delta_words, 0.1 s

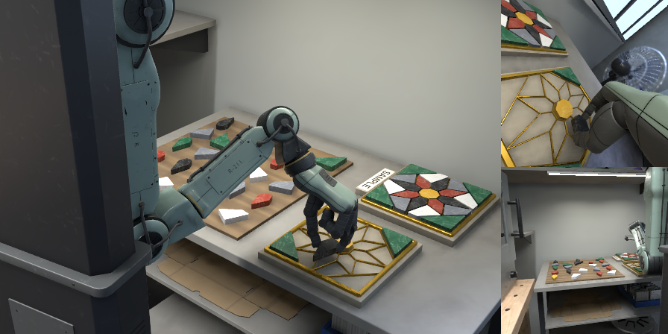R 165 762 1111, -6 99 -16, 94 0 -34, 16, tips 20 31 148, 20 79 150, 9 54 76, -14 52 67. Base. Camera 821, 0 47 88, 100 -1 0

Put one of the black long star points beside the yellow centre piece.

R right 1 down 3 away 1 close 15t501510498i501490498m500500501r500500500 B500500500
